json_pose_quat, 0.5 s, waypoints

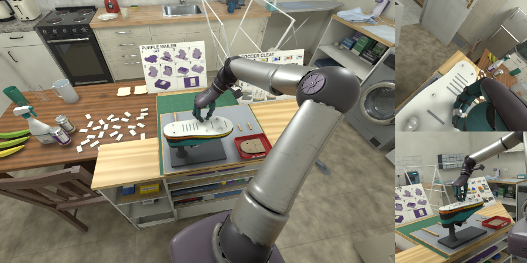R 522 -69 231, 0 0 -100, 4 100 0, 10, tips 15 34 124, 24 59 125, 6 60 125, -10 43 56, -22 41 51. Base. Camera 16 127 770, 62 -20 -76, -31 -95 0
{"arm": {"position": [0.522, -0.069, 0.231], "rotation": [0.002, -0.019, -1.000, 0.002], "gripper": 0.010, "thumb": [0.015, 0.034, 0.124], "index": [0.024, 0.059, 0.125], "middle": [0.006, 0.060, 0.125], "ring": [-0.010, 0.043, 0.056], "little": [-0.022, 0.041, 0.051]}, "base": [0.000, 0.000, 0.000]}

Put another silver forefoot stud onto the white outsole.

{"arm": {"position": [0.520, -0.067, 0.230], "rotation": [0.000, -0.568, -0.823, 0.003], "gripper": 0.000, "thumb": [0.015, 0.044, 0.121], "index": [0.023, 0.056, 0.124], "middle": [0.006, 0.053, 0.122], "ring": [-0.010, 0.043, 0.055], "little": [-0.021, 0.041, 0.051]}, "base": [0.000, 0.001, 0.001]}
